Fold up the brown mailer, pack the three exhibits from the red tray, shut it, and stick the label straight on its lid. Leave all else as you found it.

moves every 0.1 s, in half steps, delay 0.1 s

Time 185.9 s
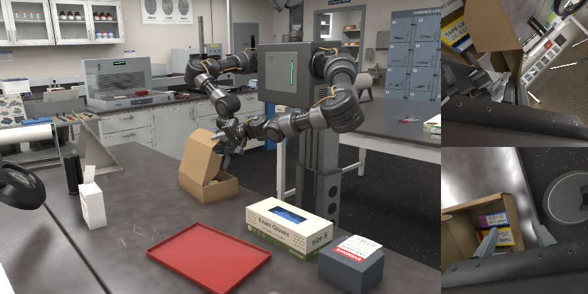C516 R490630612475597505585519549070e471526640 L487588578419529551452417472002e584549497

R530434579e493430512
R522458552e495456510
R509484522e497484505
R499498504
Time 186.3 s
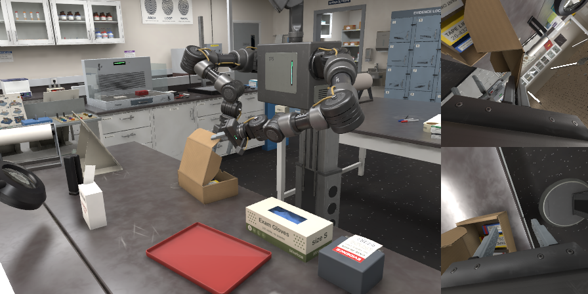C516 R495617626475597504585520549070e469513643 L487588578419529551452417472002e584550497

hold
hold
hold
hold
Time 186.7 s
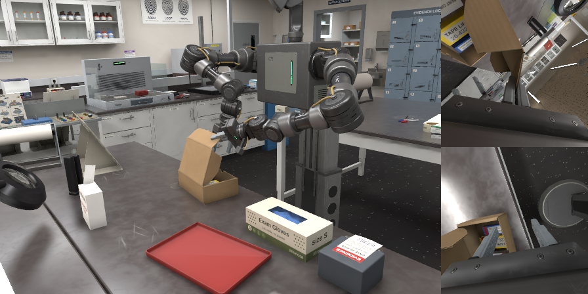C516 R495617627475597505585519549070e469513643 L487588578419529551452417472002e584550497

R504500499
hold
hold
hold
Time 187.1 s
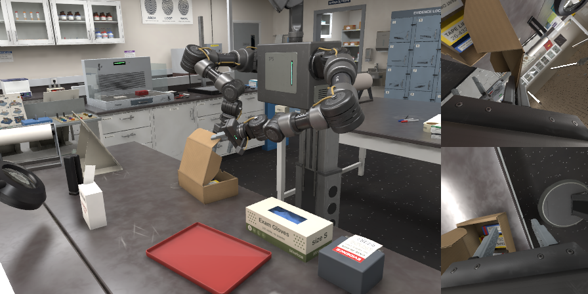C516 R495617627475597505585519549070e469513643 L487588578419529551452417472002e584550497

R491492519500500492500
R479482542499498484500 L502500501501500502500
R470478553498498478500 L511508509491500513500
R468478553498498478500 L520516517483500526500
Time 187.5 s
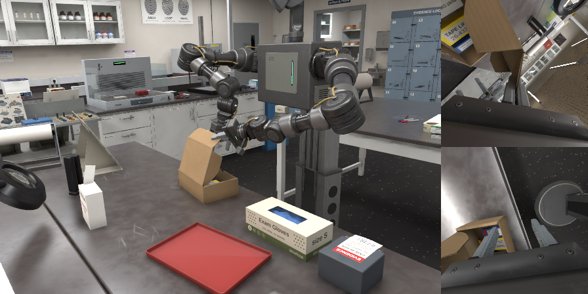C516 R493615632482598505586513550070e464512650 L487588578419528551454416472002e584550497

R464474542498500478500 L525522520481500535500
R462468528498500478500 L527524515482500537500e525562522
R457466509498500478500 L527524513482500537500
R452468493498498480538 L525526513480500537500
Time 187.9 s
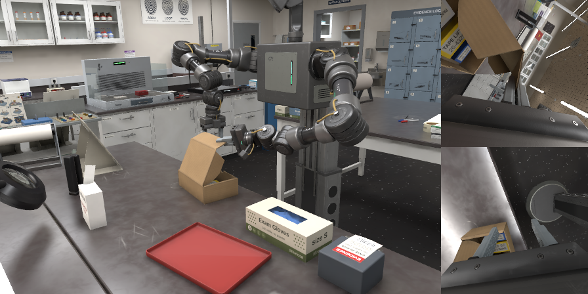C516 R485609639498600503586500550070e455508674 L492592582414516548475404485002e589561500

R453470481498498480500 L523528514480498537500
R456468471498498480500 L520530513482498537500
R457468469498500478500e503484510 L520530513482500537500
R459470466498500478500 L520532511479500535500
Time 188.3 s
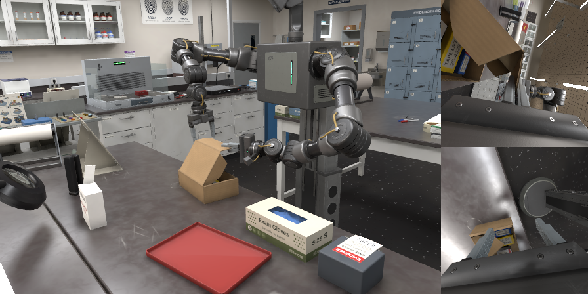C516 R475603635513599502585488552094e453504685 L497598584411500546500400500002e593572506

R456470465498500480500 L517532509479500535500
R459472468498498480500 L515532510481500533536
R473482481 L508520506487500520500
R489494493 L503508503
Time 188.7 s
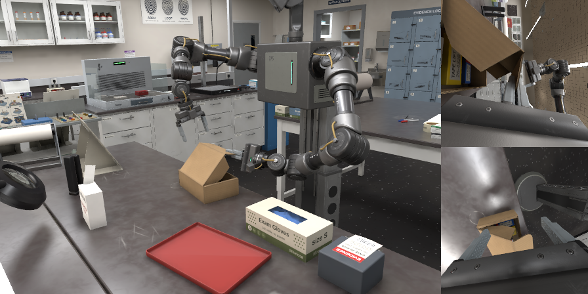C516 R467597629528596501582476552108e453502684 L500604586413486548524404514003e595581512

hold
L502500501
hold
L504502499
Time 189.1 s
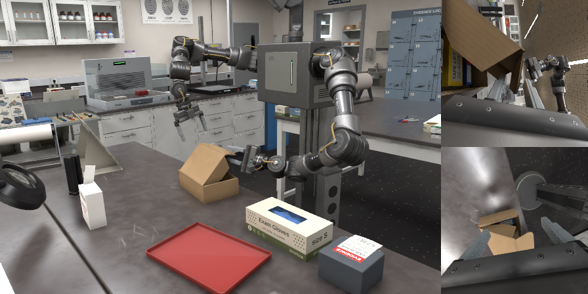C516 R467596628528596501582476552108e454502684 L501605587413485548525404515038e595582513

L529508500e516500497
L558514497e536500494
R502498499 L575516484e552494487
L569512465499500498500e554480480
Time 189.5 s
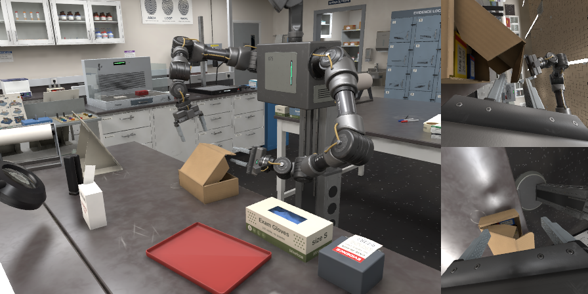C516 R466597628528596501582476552108e454502684 L508607586413485548524404515038e599582512

L533502444502502485500e539454463
L492494431506504471500e517430451
L466490427508504462500
L460492428506504458500
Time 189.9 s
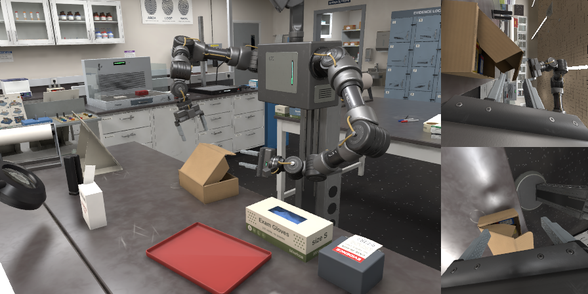C516 R467596628527596501582476552108e454502684 L513607574413496549512401512038e607573505

L455496434505506459500
L449502442505506459462
L438510454505506459500
L428516463505504459500
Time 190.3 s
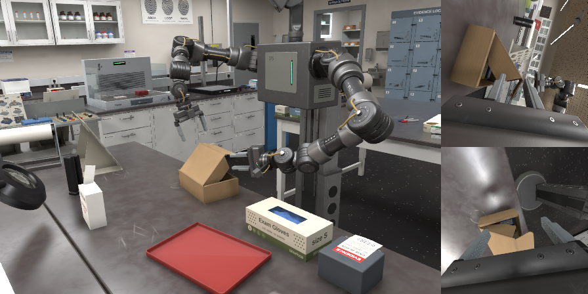C516 R467596628528596501582476552108e454502684 L503607562417518552483402508038e605559497

L425522472505504459500e425462495
R499502498 L424524475506504458500e415462500
R510504478 L425524480505504459500
R522504454 L427526486505504459500
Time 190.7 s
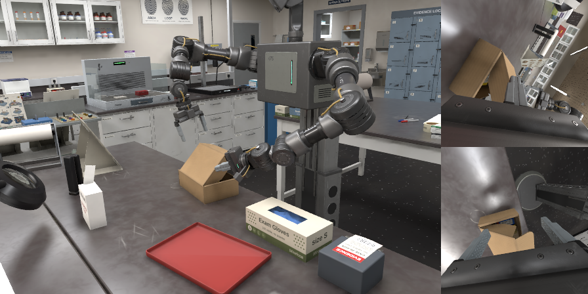C516 R467597628528596501582476552108e454502684 L488611556427538556457410504000e591551496

R529504437 L426528497505506459500
R529506435 L429534508505506459500
R528508440 L433534520505504459500
R527508442 L434534530505504459500
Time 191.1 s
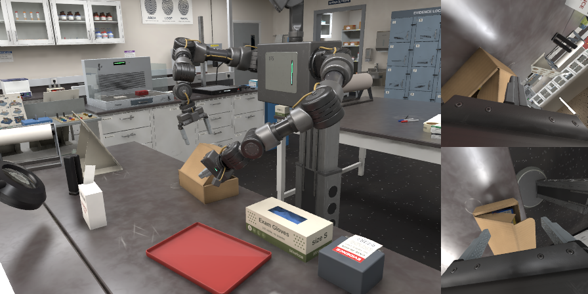C516 R472598615528596501582476552108e456504673 L473618556442555561433426503000e570547501

R529510443e519506444 L436534538505504459500
R531512443 L439534541505504459500
R532514445 L447536545505504459500
R532514445 L454534555505504461500
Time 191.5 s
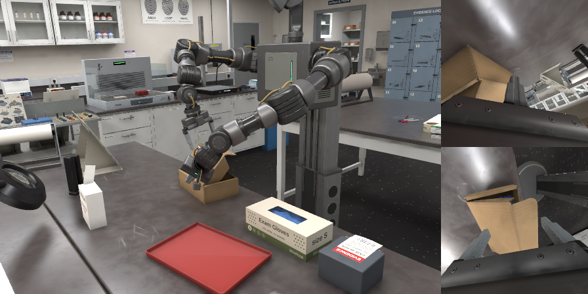C516 R478600604528596501582476552108e459506661 L460625563462566565414448503000e547547516

R519512467 L461534574502502472500
L467534585500502485500
R501500502 L482522560
L495508525
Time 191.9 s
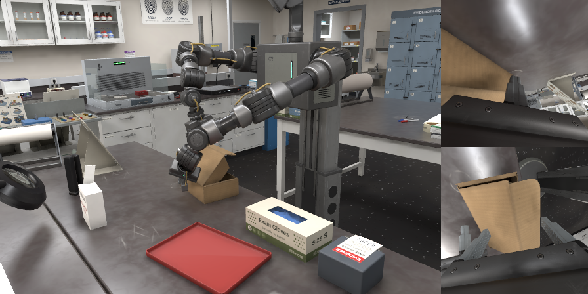C516 R482602598528596501582476552108e462508654 L453632578476570567407464504000e530550539

hold
L501500496
hold
hold
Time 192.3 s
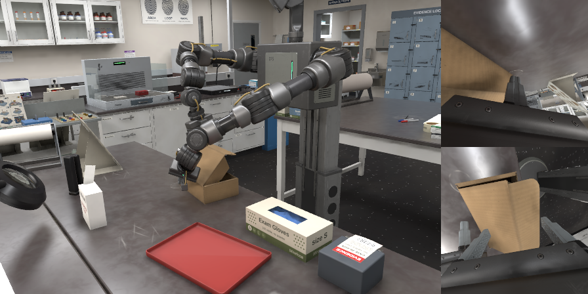C516 R482602598528596501582476552108e462508655 L453632579475570567407463504000e529551542

hold
R497500505 L499500502
R497500503
L500502500
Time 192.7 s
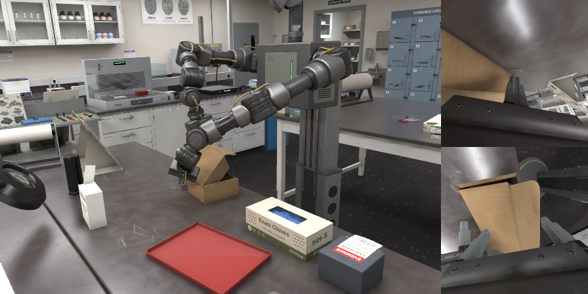C516 R481602598528596501582476552108e462509655 L452632579475570567407463504000e529551542

R500500500
hold
hold
R507520504499502498494 L506498507
